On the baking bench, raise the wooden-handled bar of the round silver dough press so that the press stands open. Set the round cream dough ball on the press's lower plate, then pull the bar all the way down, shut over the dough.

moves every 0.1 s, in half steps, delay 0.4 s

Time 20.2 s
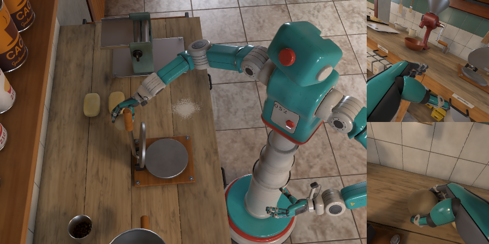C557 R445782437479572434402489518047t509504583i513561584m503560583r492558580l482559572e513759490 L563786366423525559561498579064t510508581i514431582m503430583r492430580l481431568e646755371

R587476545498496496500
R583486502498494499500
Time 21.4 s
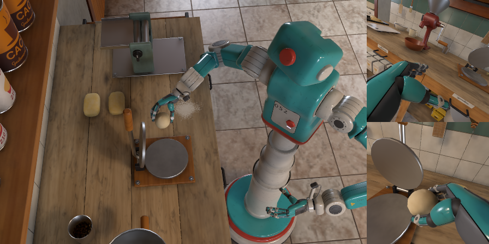C557 R478778433487572432401489508046t509504583i513561584m503560583r492558580l482558572e529771497 L563786366423525559561498579064t510508581i514431582m503430583r492430580l481431568e646755371

R507540469t500505500m500495500r500499500e504520472
R503536483502498501500t499505500
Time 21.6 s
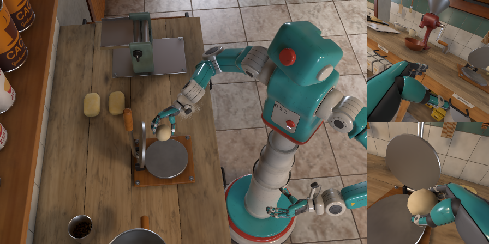C557 R479782421486572432401487507046t509504583i513561584m503560583r492558580l482558572e524773491 L563786366423525559561498579064t510508581i514431582m503430583r492430580l481431568e646755371

R501526494502498501500
R502516501l500500499
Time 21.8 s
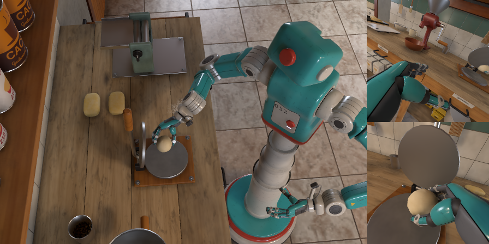C557 R479787414486573433401486505046t510504583i513561584m503560583r492558580l482558572e523777485 L563786365423525559561498579064t510508581i514431582m503430583r492430580l481431568e646755371

hold
hold
